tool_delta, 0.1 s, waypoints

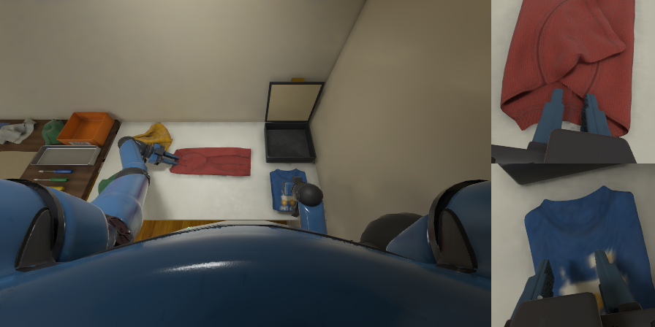R 202 705 251, 0 88 47, 100 0 -1, 50. L -386 791 422, 71 70 0, -1 0 -100, 24. Base. Head 0 63. Camera 811, 0 89 46, 100 0 0

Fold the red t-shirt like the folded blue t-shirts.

R501500501500500500500 L499501501500498499493 B500500500 E501500
